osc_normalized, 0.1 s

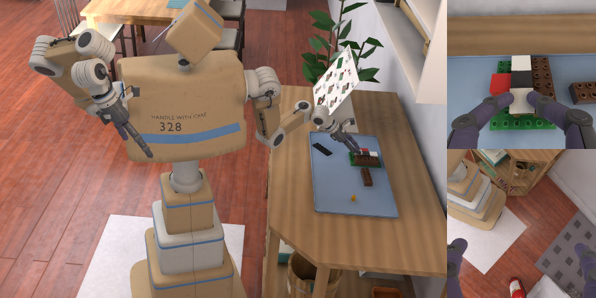R 370 -194 1286, 2 40 -92, 92 36 18, 126, tips 0 -74 146, 0 74 147. L -67 749 842, 24 72 -66, 95 -31 1, 14, tips 0 14 146, 0 -17 147. Base. Camera 1528 -253 2058, -80 21 -57, 24 97 2

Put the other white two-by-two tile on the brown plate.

[0.000, 0.000, 0.000, 0.000, 0.000, 0.000, -1.00, 0.000, 0.000, 0.000, 0.000, 0.000, 0.000, 0.001, 0.005, -0.002, 0.000, 0.000, 0.000, 1.00, 0.000, 0.000, 0.000, 0.000, 0.000, 0.000, 0.000, 0.000, 0.000]
